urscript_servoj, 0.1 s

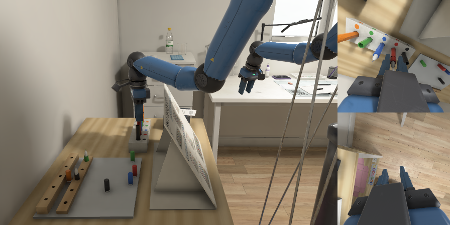R joints -28 40 47 -4 -69 3, 657 81 953, 30 9 -95, 43 -90 5, 34. L joints 51 18 80 0 -99 -127, 376 577 922, 0 0 -100, -97 -24 0, 23. Torso joints 804. Base. Camera -696 461 1345, 94 0 -35, 0 -100 1
servoj([-0.4956, 0.7053, 0.8206, -0.0648, -1.2088, 0.0525]) # right
rq_move(162) # right
servoj([0.8849, 0.3153, 1.4048, 0.0007, -1.7228, -2.2125]) # left
rq_move(194) # left
set_torso([0.804])
set_base([0.000, 0.000, 0.0000])

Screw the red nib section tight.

servoj([-0.4956, 0.7045, 0.8218, -0.0647, -1.2092, 0.0525]) # right
servoj([0.8857, 0.3131, 1.4080, 0.0021, -1.7224, -1.7315]) # left
set_base([0.000, 0.000, 0.0001])
